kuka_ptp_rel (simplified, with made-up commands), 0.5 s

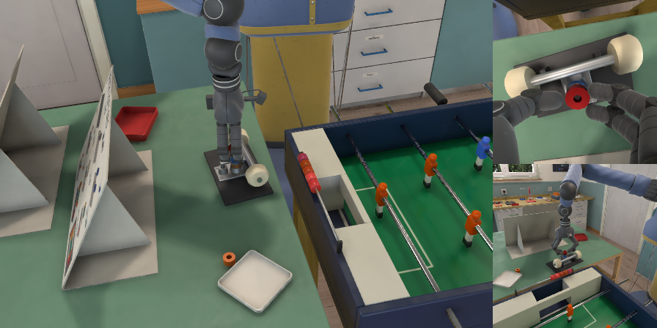R joints 108 36 -113 107 -74 10 161, 745 -180 832, 0 0 -100, 100 -2 0, 30, tips 0 -27 159, 15 25 160, -15 26 160. Torso joints 562. Base. Camera 1699 -80 1576, -77 -6 -64, -2 100 -6

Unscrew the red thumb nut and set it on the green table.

PTP_REL {A1 1.92, A2 -0.99, A3 -2.97, A4 0.05, A5 2.46, A6 1.11, A7 0.14}
GRIP(22.3)
SET_thumb({thumb_x 0.0, thumb_y -2.1, thumb_z -0.6})
SET_index({index_x 0.0, index_y -0.3, index_z -1.5})
SET_middle({middle_x 0.0, middle_y -1.1, middle_z -0.7})
